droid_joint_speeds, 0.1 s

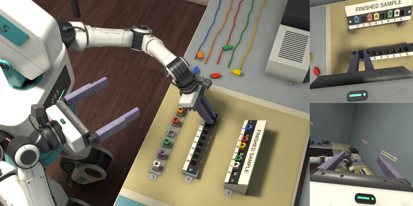R joints 74 31 -9 131 -102 81 21, 392 -59 473, 57 82 -7, 82 -55 14, 128. L joints 57 37 -46 101 -133 92 39, 599 215 52, 50 -4 -87, -8 -100 0, 17. Torso joints 277. Camera 674 -593 1329, -18 53 -83, 95 30 -2

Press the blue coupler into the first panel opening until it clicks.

[-0.02, 0.00, 0.00, -0.01, 0.00, -0.01, -0.02, 0.00, 0.00, -0.01, -0.01, -0.03, 0.00, -0.01, -0.01, 0.74, 0.001]
